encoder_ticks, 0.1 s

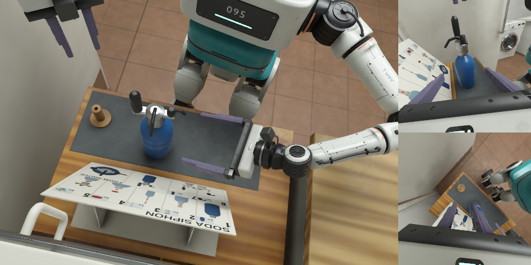R joints 156 39 -131 89 -43 100 170, 408 -263 381, 0 0 -100, -72 70 0, 46. L joints 80 58 -91 111 144 -37 108, 424 25 178, 1 -93 -38, -100 -2 0, 128. Torso joints 306. Base. Camera 719 73 931, -38 -6 -92, -37 92 10
3828,2487,553,3060,1553,3189,3981,46,2959,2706,1010,3314,3685,1627,3282,128,306,0,0,2048

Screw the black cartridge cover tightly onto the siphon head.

done
